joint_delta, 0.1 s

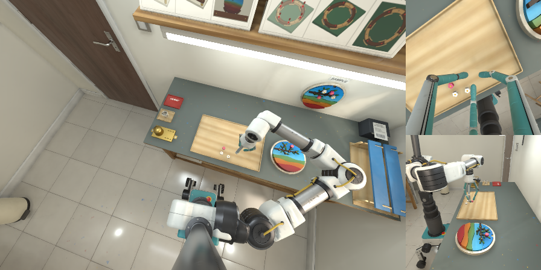R joints 107 57 -95 120 -85 91 41, 428 -181 82, 0 -1 -100, -92 -38 0, 31, tips 0 -22 199, 19 11 200, -18 11 200. Torso joints 247. Base. Camera 148 1 945, 35 7 -93, 18 -98 -1

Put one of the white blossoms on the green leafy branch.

R483393507514498480539501t500500500i500500500m500500500 B500500500
